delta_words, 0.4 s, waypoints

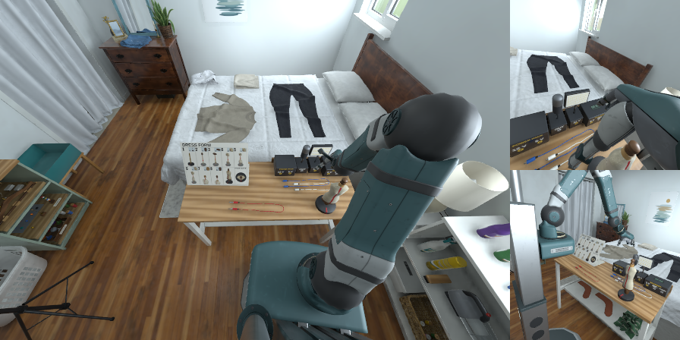R 343 653 517, -25 90 35, 76 -4 64, 72, tips 16 -12 123, 15 105 124, 7 43 75. Base. Head 7 55. Camera 1019, 0 81 58, 100 0 0

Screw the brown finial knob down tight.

R left 37 down 9 away 23 tipaway 6 cw 4 tipleft 8 close 1i500500500m500500500 B500500500
